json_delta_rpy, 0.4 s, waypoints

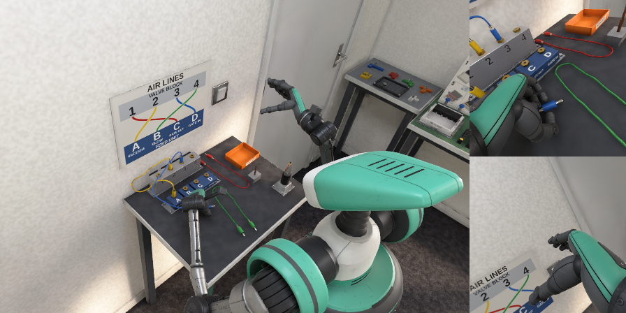R 511 -145 452, 81 55 -20, 57 -70 43, 96, tips 15 -12 123, 21 106 124, 4 106 125, -13 107 122, -28 104 102. L 516 58 3, -13 -35 -93, -94 34 0, 12, tips 17 -27 107, 18 -64 108, 7 -43 74, -10 -40 66, -21 -39 59. Base. Camera -148 600 1076, 53 -51 -68, -61 -78 11

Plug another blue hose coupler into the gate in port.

{"right": {"position": {"x": -0.1, "y": 0.0, "z": 0.0}}, "left": {"position": {"x": 0.0, "y": 0.0, "z": -8.0}, "rotation": {"roll": 0.0, "pitch": -0.9, "yaw": 0.5}, "grip": 0.04, "thumb": {"thumb_x": 0.0, "thumb_y": -5.1, "thumb_z": -0.7}, "index": {"index_x": 0.3, "index_y": 7.9, "index_z": 0.1}, "middle": {"middle_x": 0.0, "middle_y": -0.4, "middle_z": -0.7}, "ring": {"ring_x": 0.0, "ring_y": -0.3, "ring_z": -1.2}, "little": {"little_x": 0.2, "little_y": 0.0, "little_z": 0.1}}}
